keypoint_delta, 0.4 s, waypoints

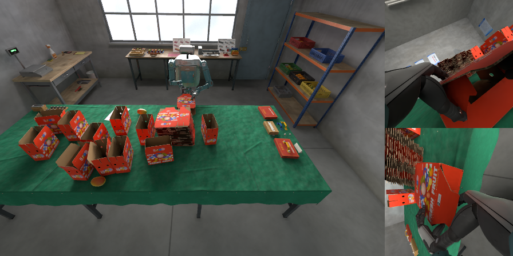R -64 1171 2038, 79 -7 -60, -29 83 -48, 96, tips 15 -12 123, 21 106 124, 4 107 125. L 11 1223 1921, -38 71 -60, 12 68 72, 96, tips 16 7 123, 21 -105 124, 4 -107 125. Base. Camera 1322, 1 67 74, 100 -1 0

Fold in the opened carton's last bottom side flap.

R522522480488493482494503497t501500501i499501500m500500500 L501505499498492495502512511t499500500i500499500m499514502 B500500500
